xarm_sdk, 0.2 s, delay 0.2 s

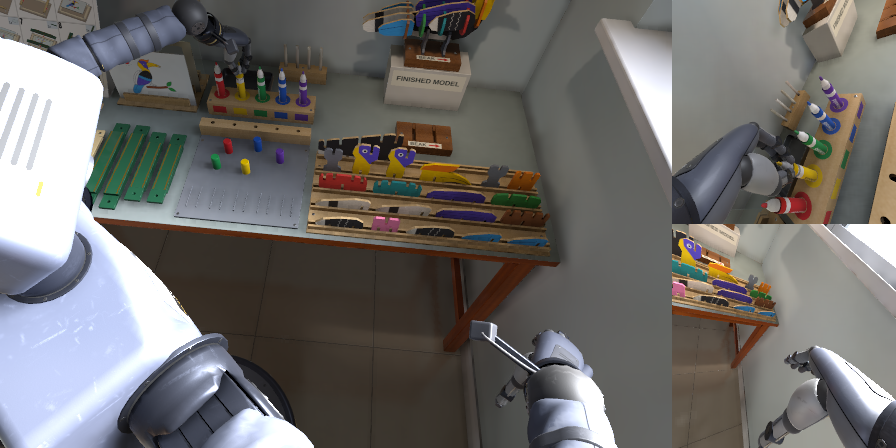R 436 -427 994, 0 0 -100, 100 0 0, 96, tips 15 -12 123, 21 106 124, 4 106 125, -13 107 122, -28 104 102. L 634 495 911, 3 10 -99, -100 -8 -4, 4, tips 15 -38 124, 24 -55 125, 6 -58 126, -10 -43 56, -22 -42 51. Base. Camera 79 -320 1649, 44 34 -83, 69 -72 6
right.set_servo_cartesian([436.4, -426.7, 994.5, -180.0, -0.1, 90.1])
right.set_gripper_position(850)
right.move_thumb(14.9, -12.0, 123.1)
right.move_index(21.1, 105.6, 124.2)
right.move_middle(3.9, 106.3, 125.3)
right.move_ring(-12.6, 106.7, 121.6)
right.move_little(-28.2, 104.3, 102.2)
left.set_servo_cartesian([633.6, 494.9, 911.4, -177.8, 5.4, -85.3])
left.set_gripper_position(34)
left.move_thumb(15.5, -37.6, 124.1)
left.move_index(23.9, -54.9, 125.2)
left.move_middle(5.7, -58.0, 125.6)
left.move_ring(-9.8, -42.8, 55.7)
left.move_little(-22.4, -42.1, 50.6)
base.move(0.0, 0.0, 0.0)

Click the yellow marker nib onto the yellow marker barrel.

right.set_servo_cartesian([436.5, -427.0, 994.3, -180.0, -0.1, 90.1])
left.set_servo_cartesian([631.3, 494.0, 890.3, -177.8, 5.4, -85.3])
left.set_gripper_position(0)
left.move_thumb(17.5, -62.1, 113.5)
left.move_index(20.8, -43.7, 120.4)
left.move_middle(5.3, -44.1, 118.7)
left.move_ring(-10.3, -42.4, 56.0)
left.move_little(-22.1, -42.1, 50.5)
